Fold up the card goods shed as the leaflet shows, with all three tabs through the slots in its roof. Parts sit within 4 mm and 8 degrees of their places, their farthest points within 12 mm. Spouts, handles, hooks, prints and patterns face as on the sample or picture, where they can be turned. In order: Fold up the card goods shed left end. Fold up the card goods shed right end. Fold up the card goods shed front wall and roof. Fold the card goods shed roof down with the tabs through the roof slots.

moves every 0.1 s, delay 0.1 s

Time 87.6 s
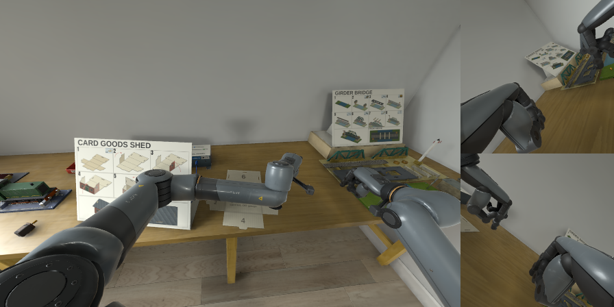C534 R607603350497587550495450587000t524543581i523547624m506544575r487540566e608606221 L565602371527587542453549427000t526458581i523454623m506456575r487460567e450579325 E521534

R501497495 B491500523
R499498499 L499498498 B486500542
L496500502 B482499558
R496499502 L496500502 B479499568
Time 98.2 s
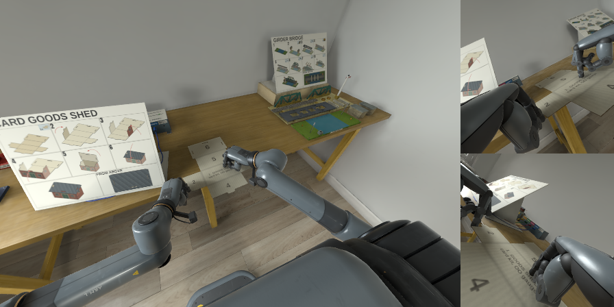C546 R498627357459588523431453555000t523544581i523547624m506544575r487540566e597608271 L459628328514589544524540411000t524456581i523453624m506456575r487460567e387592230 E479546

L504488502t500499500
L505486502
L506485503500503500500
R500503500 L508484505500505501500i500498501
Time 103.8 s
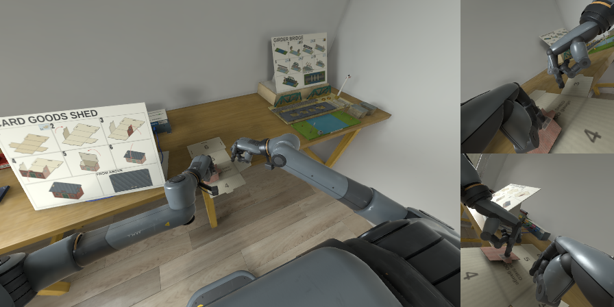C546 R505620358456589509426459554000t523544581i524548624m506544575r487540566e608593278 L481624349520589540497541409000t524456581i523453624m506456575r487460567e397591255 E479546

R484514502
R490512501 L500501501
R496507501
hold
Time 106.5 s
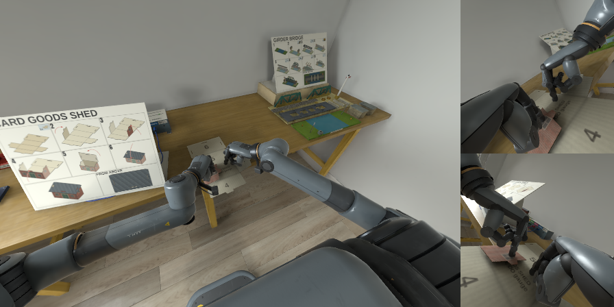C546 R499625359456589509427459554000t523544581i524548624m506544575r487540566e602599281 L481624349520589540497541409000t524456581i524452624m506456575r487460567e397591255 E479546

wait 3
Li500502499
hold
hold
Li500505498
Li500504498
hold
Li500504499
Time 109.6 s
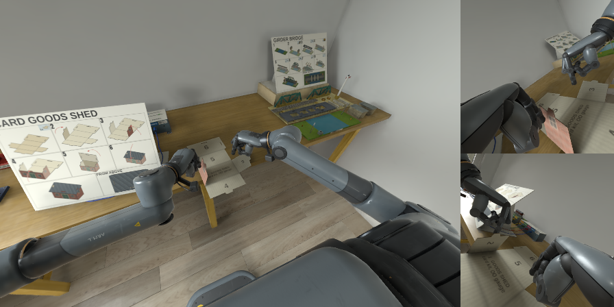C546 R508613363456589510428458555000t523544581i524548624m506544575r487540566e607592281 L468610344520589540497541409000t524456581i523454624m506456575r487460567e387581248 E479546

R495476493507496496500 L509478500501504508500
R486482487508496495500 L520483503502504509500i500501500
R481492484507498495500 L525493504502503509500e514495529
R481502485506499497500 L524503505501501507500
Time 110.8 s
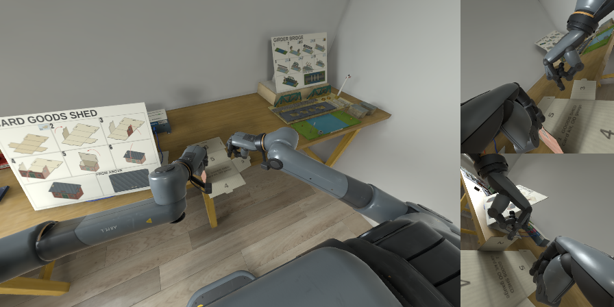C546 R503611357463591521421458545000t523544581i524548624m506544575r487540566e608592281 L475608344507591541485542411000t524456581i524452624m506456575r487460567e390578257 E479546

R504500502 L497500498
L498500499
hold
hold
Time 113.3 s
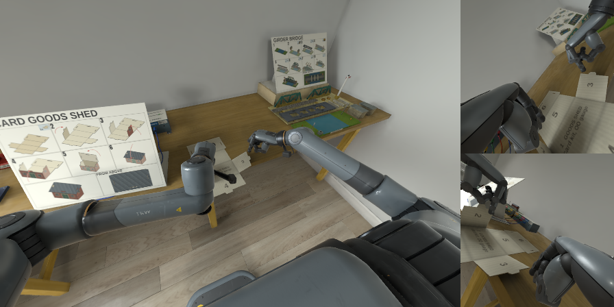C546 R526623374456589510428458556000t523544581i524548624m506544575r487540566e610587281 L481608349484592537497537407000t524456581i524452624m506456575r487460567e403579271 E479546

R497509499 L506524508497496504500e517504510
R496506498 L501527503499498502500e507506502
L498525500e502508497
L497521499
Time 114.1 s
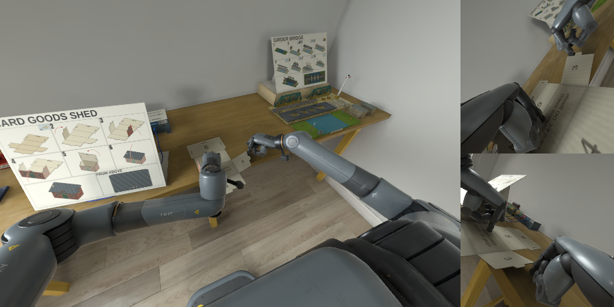C546 R525626374456589510428458556000t523544581i524548624m506544575r487540566e609589281 L482625352477592532501534406000t524456581i524453624m506456575r487460567e411584274 E479546

hold
hold
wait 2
R498500498
R496500496
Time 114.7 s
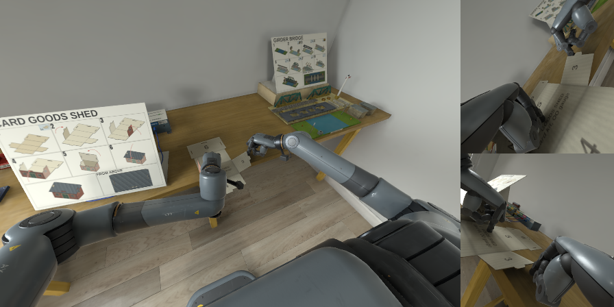C546 R525626374456589511428458556000t523544581i524548624m506544575r487540566e609589281 L482625352477592533501534406000t524456581i524452624m506456575r487460567e411584274 E479546

R497498496
R496494498 Li500501500
R494491498
R492489497 Li500502499
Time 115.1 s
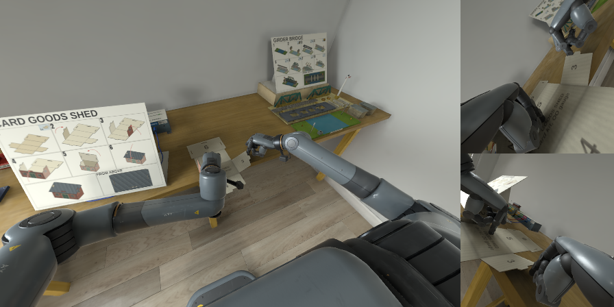C546 R523625372457589511428458556000t523544581i523547624m506544575r487540566e610589281 L482625352477592533501534406000t524456581i524452624m506456575r487460567e411584274 E479546

R490489496
R487488495
R484489493 Li500503499
R481491491 L500505499
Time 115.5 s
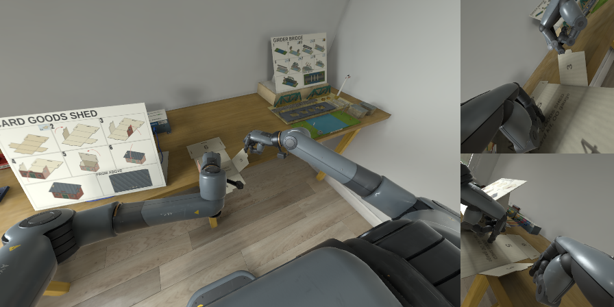C546 R519619371456589511428458556000t523544581i523546624m506544575r487540566e610587282 L482625352477592533501534406000t524456581i524452624m506456575r487460567e411584274 E479546

R479494490
R478498488
R478501487 Li500502499
R480504488
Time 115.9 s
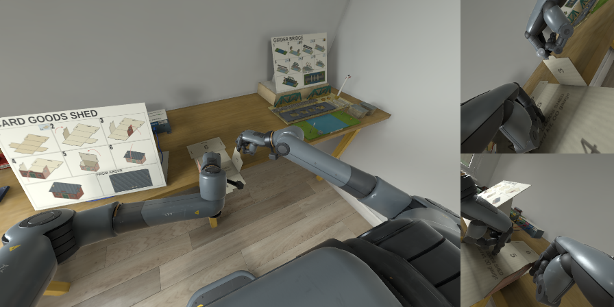C546 R511617366457590510428459556000t523544581i524548624m506544575r487540566e609589283 L482625352477592533501534406000t524456581i524452624m506456575r487460567e411584274 E479546

R481506488500499501500 Li500503499
R482508488 Li500504499
R483511489500498500500
R485514491500497500500 Li500503499
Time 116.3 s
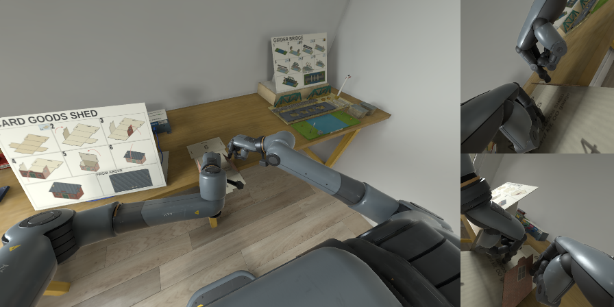C546 R502619361456589510428458555000t523544581i524548624m506544575r487540566e606594282 L482625352477592533501534406000t524456581i524452624m506456575r487460567e411584274 E479546

R489515494
R492512497
R496507499
hold
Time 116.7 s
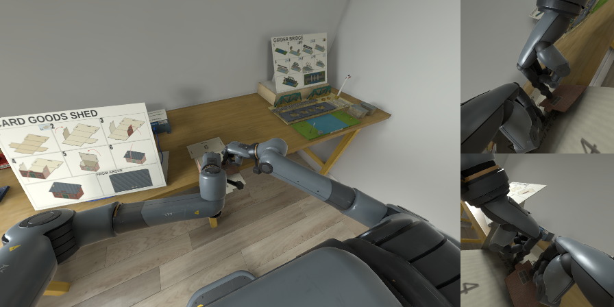C546 R497625358456589509426458553000t523544581i524548624m506544575r487540566e603597282 L482625352477592533501534406000t524456581i524452624m506456575r487460567e411584274 E479546

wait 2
Li500504499
hold
R501501501
hold
Li500504498
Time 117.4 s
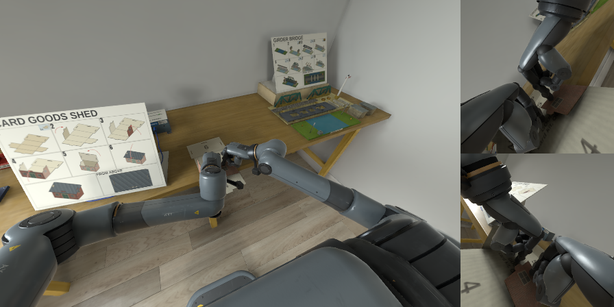C546 R497625358456589509426458553000t523544581i524548624m506544575r487540566e602598282 L482625352477592533501534406000t524456581i524453624m506456575r487460567e411584274 E479546

R500500501
Li500505498
L499504499i499506498
L499500499
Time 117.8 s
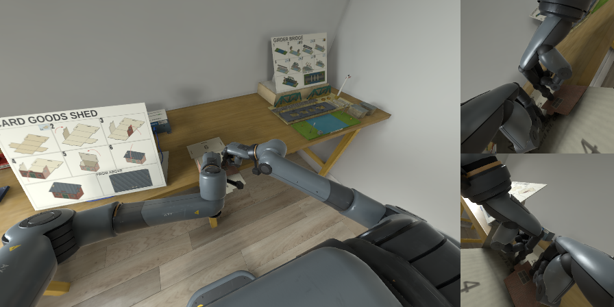C546 R497625358456589509426458553000t523544581i524548624m506544575r487540566e602598282 L482625352477592533501534406000t524456581i524452624m506456575r487460567e411584274 E479546

L500495500
L500487501i500504498
L501480501i500499500e498490505
L502474500
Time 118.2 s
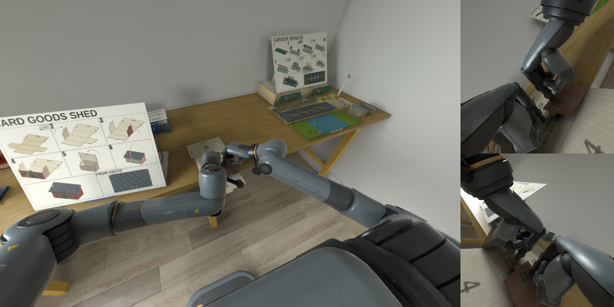C546 R497625358456589509426458553000t523544581i524548624m506544575r487540566e603598282 L482622352477592532501534406000t524456581i523454623m506456575r487460567e411583274 E479546

L501472498500501500500i500498501
L497473494502503497500
L492478490504506494500
L490487489504508494500i500501500
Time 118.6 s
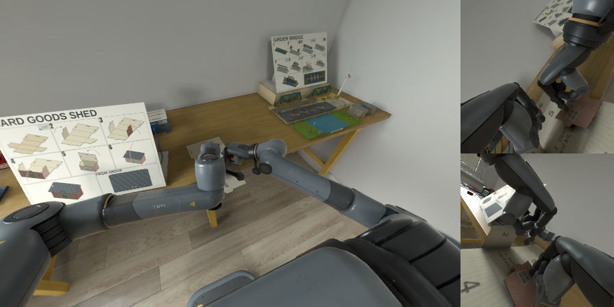C546 R497625358456589509426458553000t523544581i524548624m506544575r487540566e602598282 L482611351480592534499535406000t524456581i524452624m506456575r487460567e408579275 E479546

L490495490503508494500
L491499491502508494500
L492500492501508493500e478496478
L491502492501510492500
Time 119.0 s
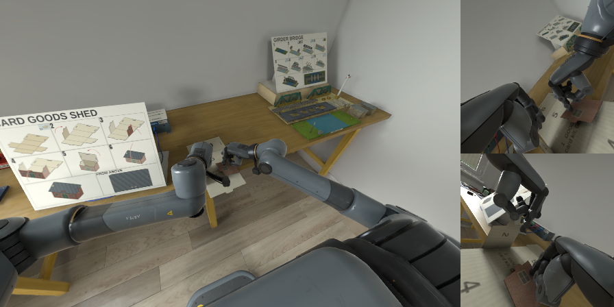C546 R497625358456589509426458553000t523544581i524548624m506544575r487540566e603598282 L478607347492591540492540409000t524456581i523453624m506456575r487460567e398579266 E479546

L489504492501510492500
L490503494501506494500
L493500496
L496500498500501500500
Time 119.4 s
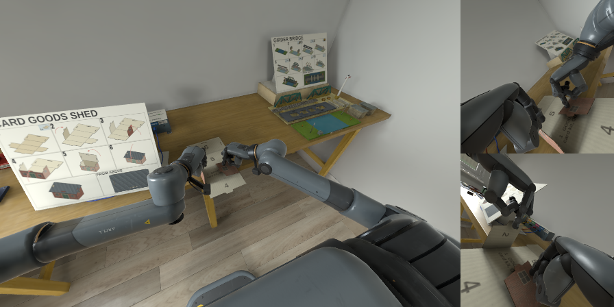C546 R497626358456589509426458553000t523544581i524548624m506544575r487540566e603598282 L475608344507590542485543411000t524456581i523453624m506456575r487460567e389578256 E479546

L498500499
L498500499
hold
hold
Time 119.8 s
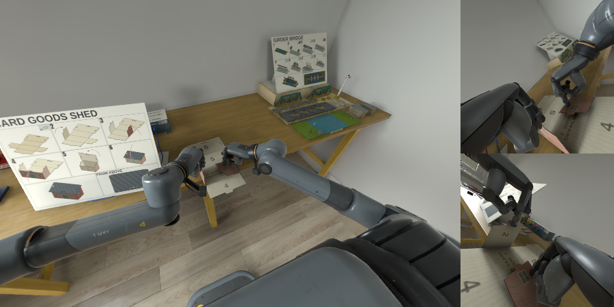C546 R497626358456589509426458553000t523544581i524548624m506544575r487540566e602598282 L473608343507590542484543411000t524456581i523453624m506456575r487460567e388577254 E479546

hold
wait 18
R502497500500502500500
R503493501500504500500
R504490502
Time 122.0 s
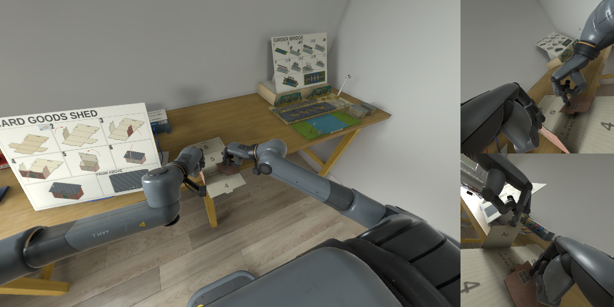C546 R497625358456589509427458554000t523544581i524548624m506544575r487540566e603598281 L473608343507590542484543411000t524456581i523453624m506456575r487460567e388577254 E479546

R506489502
R507489503
R507490503
R508490504
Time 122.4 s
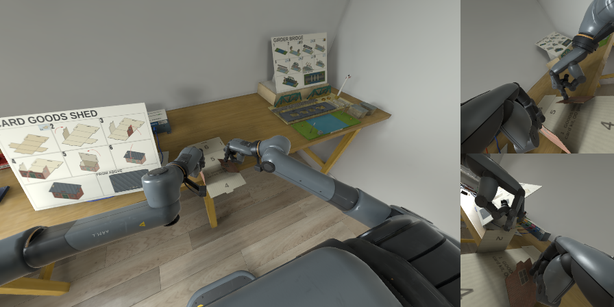C546 R500621359456589511428458556000t523544581i524548624m506544575r487540566e604596281 L473608343507590542484543411000t524456581i523453624m506456575r487460567e388577254 E479546

R510490504
R511489505
R512489506 L500500500
R515488507
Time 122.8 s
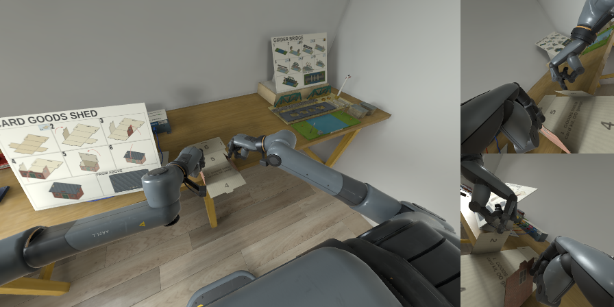C546 R504616361456589510428458556000t523544581i524548624m506544575r487540566e607592282 L473608343507590542484543411000t524456581i523453624m506456575r487460567e388577254 E479546

R515486506
R506480500503498498500
R494476493506496495500
R485481487508497495500
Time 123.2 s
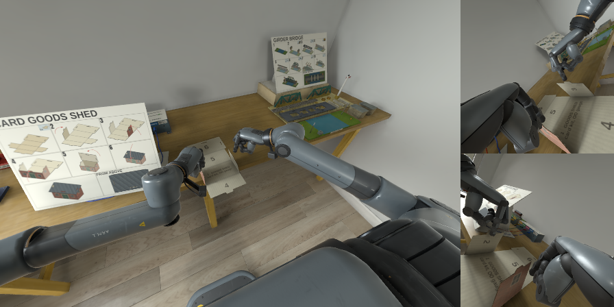C546 R509610363457589512427458554000t523544581i524548624m506544575r487540566e610586282 L473608343507590542484543411000t524456581i523453624m506456575r487460567e388577254 E479546

R480492483508498495500
R481502484506499496500
R485509488504499498500
R492515494
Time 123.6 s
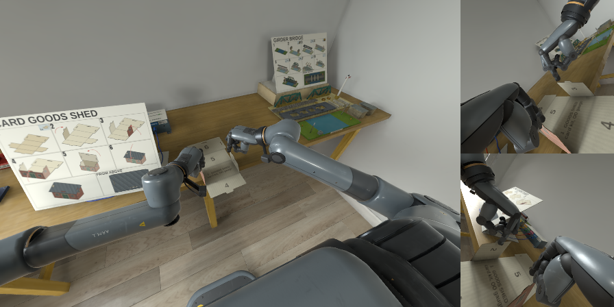C546 R502605357463591520422458547000t523544581i524548624m506544575r487540566e609588284 L473608343507590542484543411000t524456581i523453624m506456575r487460567e388577254 E479546

R500517499501500500500
R506512502
R509505504
R509501505
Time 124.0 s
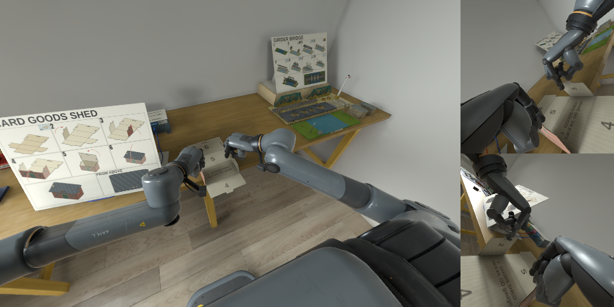C546 R501611356464591522422458546000t523544581i524548624m506544575r487540566e608591281 L473608343507590542484543411000t524456581i523453624m506456575r487460567e388577254 E479546

R508501504
R506500502
R504499502
hold
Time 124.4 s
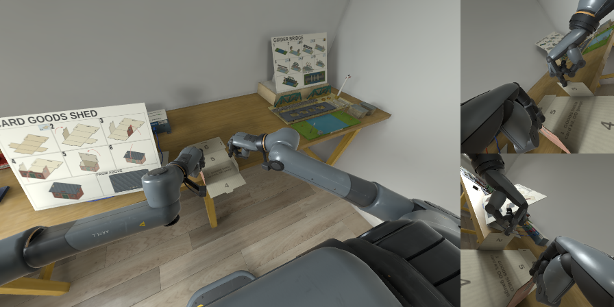C546 R504612357464591522422458546000t523544581i524548624m506544575r487540566e610588281 L473608343507590542484543411000t524456581i523453624m506456575r487460567e388577254 E479546

R500500500
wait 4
R500500499
hold
R499499499
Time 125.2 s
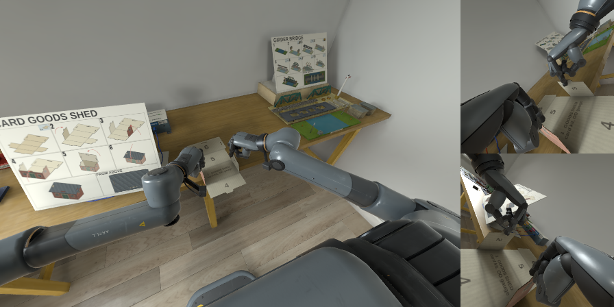C546 R505612357464591522422458546000t523544581i524548624m506544575r487540566e610588281 L473608343507590542484543411000t524456581i523453624m506456575r487460567e388577254 E479546

hold
R500500500
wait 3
R501500500 L499500500
R502500501 L498500499
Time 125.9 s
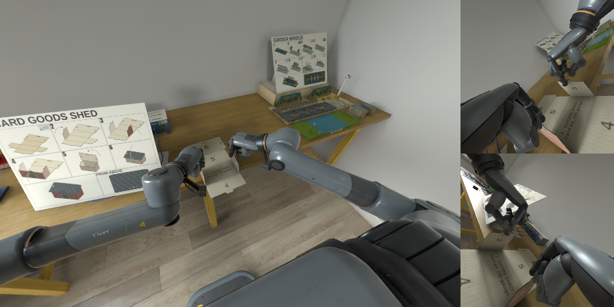C546 R504612357464591522422458546000t523544581i524548624m506544575r487540566e610588281 L473608343507590542484543411000t524456581i523453624m506456575r487460567e388577254 E479546

R503500501
R503500501
R503500501
R503500501
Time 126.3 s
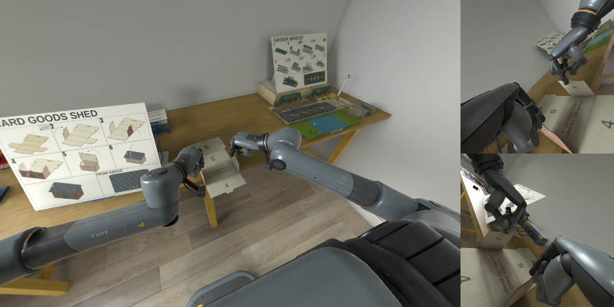C546 R506612358464591522422458546000t523544581i524548624m506544575r487540566e611587280 L473608343507590542484543411000t524456581i523453624m506456575r487460567e388577254 E479546

hold
hold
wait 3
R501499501
R502499501
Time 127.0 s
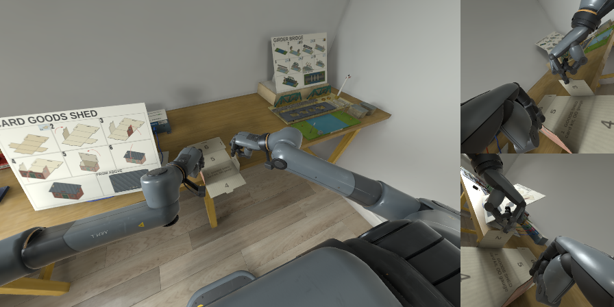C546 R506612358464591522422458546000t523544581i524548624m506544575r487540566e611587280 L473608343507590542484543411000t524456581i523453624m506456575r487460567e387577254 E479546

hold
hold
hold
R496496499 L503499502
R492489499499500499500 L507497502499499500500
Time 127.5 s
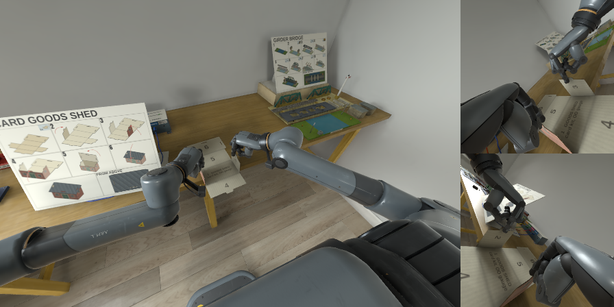C546 R507611358464591522422458546000t523544581i524548624m506544575r487540566e611586280 L473608343507590542484543411000t524456581i523453624m506456575r487460567e387577254 E479546

R490477505497503495500 L511494497498497500500
R488467513494507491500 L515492489498496500500
R482468523493508489500 L520497480499494500500e512507513
R475475533493507490500 L526504474500493500500e518514515
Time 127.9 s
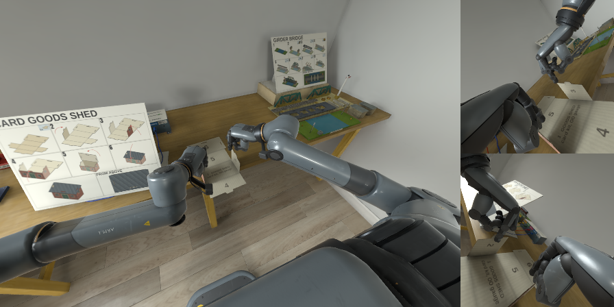C546 R503603361471594519421465551000t523544581i524548624m506544575r487540566e607585289 L477606341506591540487541410000t524456581i523453624m506456575r487460567e390578258 E479546

R471484539494507492500 L530509474499493500500
R469491540495507493500 L531514475498494501500
R468498540495507493500 L531518476497494501500
R468504539495507493500 L528521479496493500500e532520513
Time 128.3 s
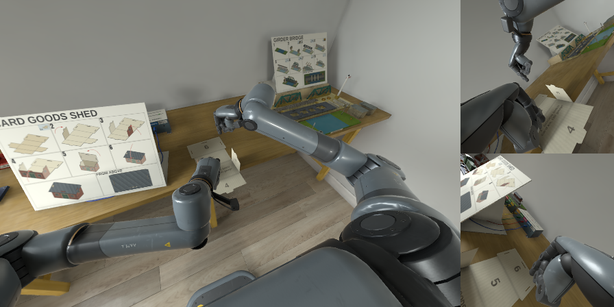C546 R492595376486598511424482562000t523544581i524548624m506544575r487540566e590580311 L489610330502592539496539408000t524456581i523453624m506456575r487460567e401586264 E479546

R469509538495507494500 L522522485495494500500
R472513535496507495500 L516522490495495500500
R477515528497505497500 L511519493496498500500
R484514520499503499500 L506514496497500500500
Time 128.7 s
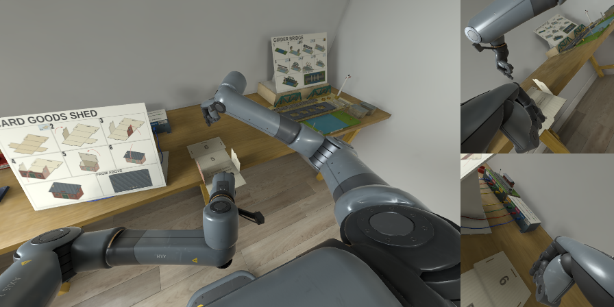C546 R479599392496600504430495571000t523544581i524548624m506544575r487540566e569577324 L499619323499594533505533406000t524456581i523453624m506456575r487460567e413594268 E479546

R491509511 L502507498
R497504503501500500500
R500501500
L500500500
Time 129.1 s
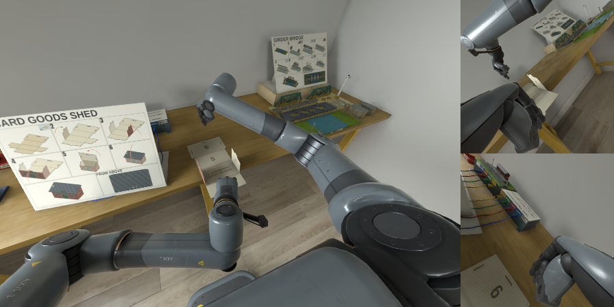C546 R475602398498600502432497573000t523544581i524548624m506544575r487540566e562577326 L501623321498595531505531405000t524456581i523453624m506456575r487460567e414596267 E479546

hold
hold
hold
R501500501
hold
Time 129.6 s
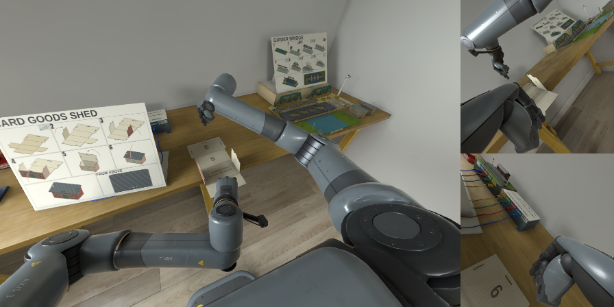C546 R475602398498600503432497573000t523544581i524548624m506544575r487540566e562577326 L501623322499595531505531405000t524456581i523453624m506456575r487460567e414596267 E479546

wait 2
Rt500500502i500502501
Rt499499516i501517504
Rt497482537i503533505
Rt494454540i505550500
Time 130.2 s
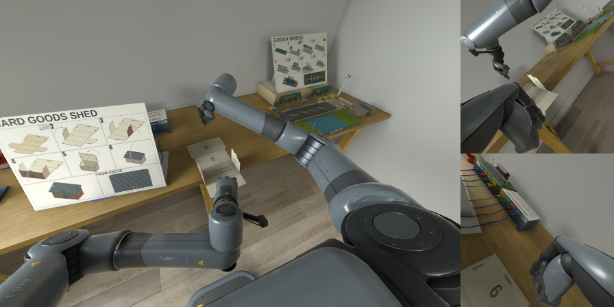C546 R475602398498600503432497573000t523544584i524551625m506544575r487540566e562577326 L501623322499595531505531405000t524456581i523453624m506456575r487460567e414596267 E479546

Rt495448526
Rt497460507i503528495
Rt499480498
Rt500491498
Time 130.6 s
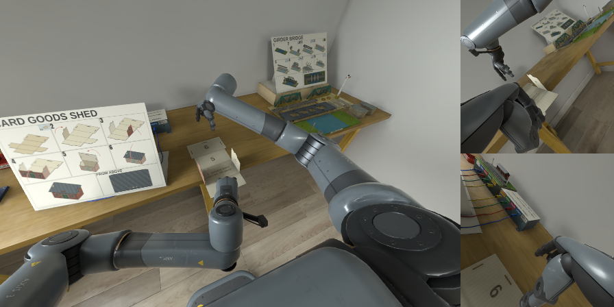C546 R475602398498600503432497573060t517496624i528600625m506544575r487540566e562577326 L501623322499595531505531405000t524456581i523453624m506456575r487460567e414596267 E479546

Rt500496499
hold
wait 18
R497504503500501499500t500509502i500497501 L500506500
R495508506500502498500t500515502i499492501 L501512501
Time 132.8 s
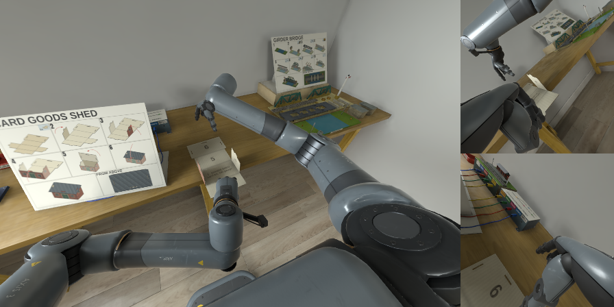C546 R475602398498600503432497573071t517487622i529605624m506544575r487540566e562577326 L501623322499595531505531405000t524456581i523453624m506456575r487460567e414596267 E479546

R494509508501502498500t500517498i499489501 L499512502e500500500
R493509508501502498500t500513494i499488500 L498508504501500500500
R494510507501502498500t500511488i499489494 L497504506
R494510507501502498500t500510486i499489489 L497501507
